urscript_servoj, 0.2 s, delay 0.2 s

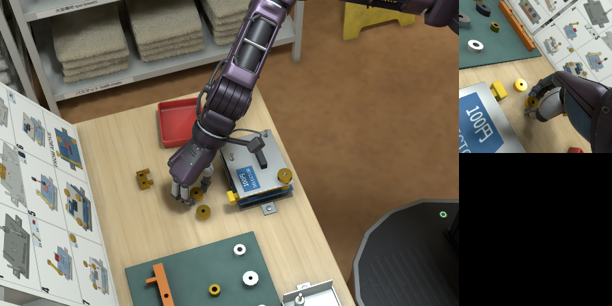R joints 105 32 -123 83 82 -35 40, 622 -113 862, 0 1 -100, 94 35 0, 19, tips 13 22 105, 21 53 105, 5 52 105, -8 36 47, -18 35 43. Torso joints 568. Base. Camera 766 552 1923, -18 -56 -81, -94 34 -3
servoj([1.8281, 0.5652, -2.1495, 1.4504, 1.4303, -0.6092, 0.6946])
rq_move(196)
set_thumb([0.013, 0.022, 0.105])
set_index([0.021, 0.053, 0.105])
set_middle([0.005, 0.052, 0.105])
set_ring([-0.008, 0.036, 0.047])
set_little([-0.018, 0.035, 0.043])
set_torso([0.568])
set_base([0.000, 0.000, 0.0000])

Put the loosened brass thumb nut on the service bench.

servoj([1.8277, 0.5652, -2.1501, 1.4509, 1.4288, -0.6086, 0.6957])
rq_move(131)
set_thumb([0.013, 0.011, 0.105])
set_index([0.021, 0.065, 0.105])
set_middle([0.005, 0.065, 0.105])
set_ring([-0.008, 0.036, 0.049])
set_little([-0.018, 0.034, 0.044])
set_base([0.000, 0.000, -0.0005])
